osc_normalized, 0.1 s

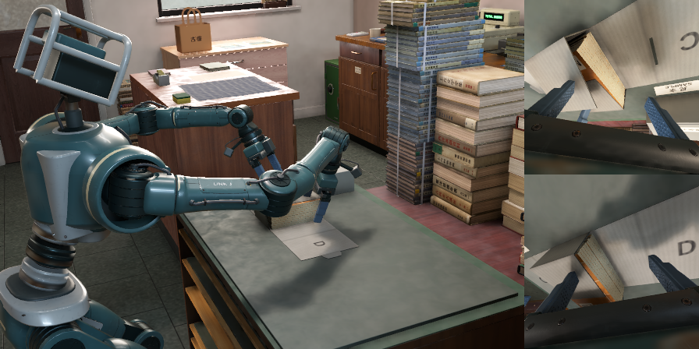R 593 -157 74, -11 32 -94, -44 -86 -24, 110. L 590 12 106, 22 -41 -88, 81 58 -7, 110. Base. Camera -401 -1331 726, 54 77 -34, 80 -59 -5

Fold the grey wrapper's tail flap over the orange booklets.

[0.000, 0.000, 0.000, 0.000, 0.000, 0.000, -1.00, 0.012, 0.013, -0.028, 0.008, 0.078, 0.121, -1.00, 0.000, 0.000, 0.000]
